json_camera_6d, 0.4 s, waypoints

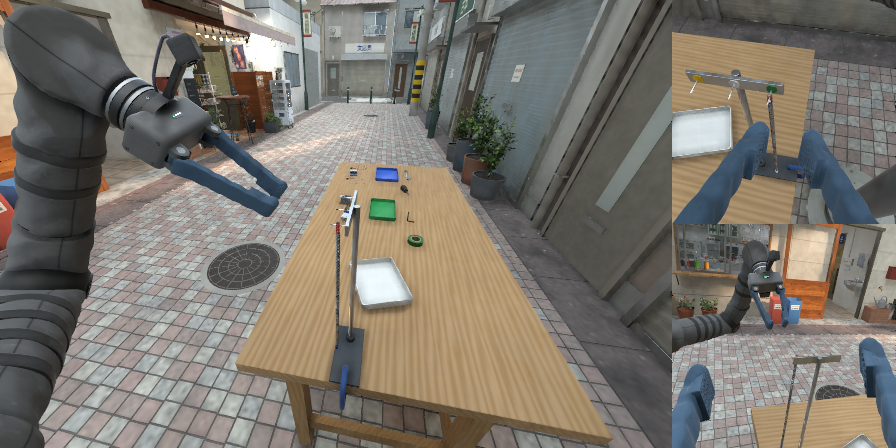R 265 -30 138, -88 -19 43, 43 -70 57, 124. L -94 -40 343, 78 53 33, -11 63 -77, 27. Camera 599, 0 -85 -53
{"right": {"position": [0.265, -0.030, 0.138], "rotation": [-0.196, -0.692, -0.695, 0.431, -0.697, 0.573], "gripper": 0.124}, "left": {"position": [-0.094, -0.040, 0.343], "rotation": [0.617, -0.564, -0.548, -0.108, 0.630, -0.769], "gripper": 0.027}}

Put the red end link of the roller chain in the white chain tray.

{"right": {"position": [0.265, -0.030, 0.138], "rotation": [-0.194, -0.691, -0.696, 0.431, -0.697, 0.573], "gripper": 0.124}, "left": {"position": [-0.041, -0.017, 0.387], "rotation": [0.752, -0.473, -0.459, -0.181, 0.522, -0.834], "gripper": 0.027}}
